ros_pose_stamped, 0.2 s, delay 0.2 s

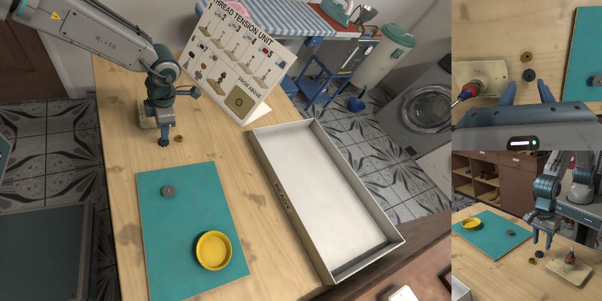R 598 151 64, 1 0 -100, 11 -99 0, 45. Camera 562 -274 598, 32 50 -81, 94 -24 23
pose: {position: {x: 0.5984, y: 0.1509, z: 0.0635}, orientation: {x: 0.998, y: 0.057, z: 0.003, w: 0.001}}
gripper: {position: 0.0449}

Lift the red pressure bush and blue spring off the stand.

pose: {position: {x: 0.5883, y: 0.2189, z: 0.1286}, orientation: {x: 0.998, y: 0.056, z: 0.003, w: 0.001}}
